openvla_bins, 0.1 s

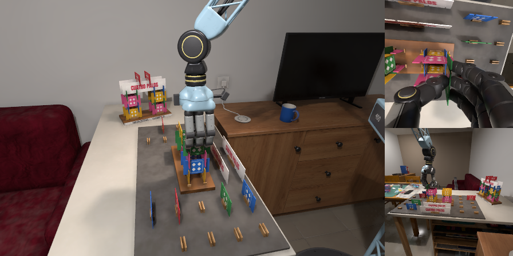R 13 40 694, 2 93 36, 22 34 -91, 0, tips 0 -12 175, 30 10 178, 0 9 177, -30 8 178. Base. Camera 552, 2 -88 -47

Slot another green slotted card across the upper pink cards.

128 128 128 128 128 128 0 128 128 128 128 128 128 128 128 128 128 128 128 128 128 128
